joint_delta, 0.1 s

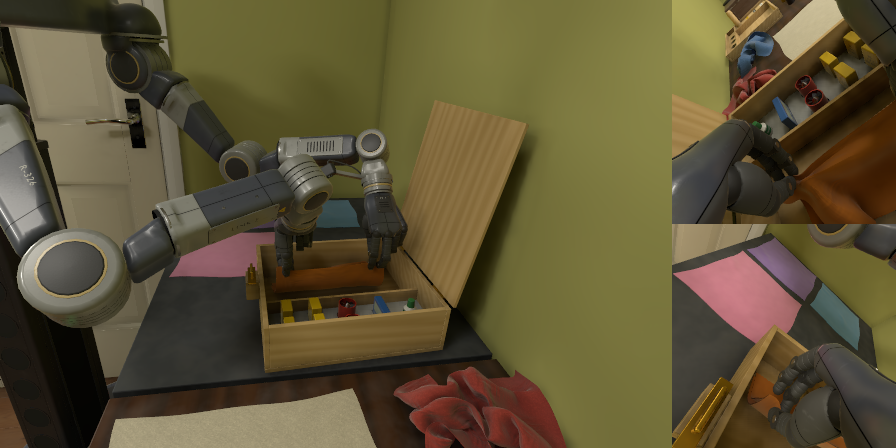R joints 24 52 -67 77 81 -83 -65, 450 -13 85, 0 0 -100, -30 96 0, 5, tips 17 35 123, 23 64 124, 6 46 125, -10 43 56, -22 41 51. L joints -4 53 -5 45 37 -82 -65, 622 41 85, 0 0 -100, -30 96 0, 0, tips 16 -44 122, 24 -55 125, 5 -53 124, -10 -43 56, -22 -42 51. Torso joints 564. Base. Camera 579 -656 469, -5 91 -40, 100 8 5

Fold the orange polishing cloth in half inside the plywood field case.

R513491497488497500475495t500505499i500500500m499496498r500500500l500500500 L488505500470500528494500t502482492i497513495m500510495r500500500l500500500 B500500500
